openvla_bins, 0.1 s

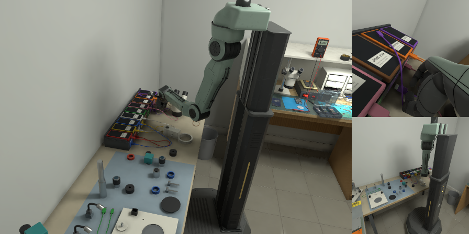R -133 -48 1951, -27 80 53, 16 -50 85, 5, tips 22 39 128, 24 74 130, 8 52 89, -13 48 80. Base. Camera 1745, 6 -85 -52

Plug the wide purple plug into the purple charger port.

128 132 130 128 128 128 11 128 128 128 128 128 128 128 128 128 128 128 128 128 128 128
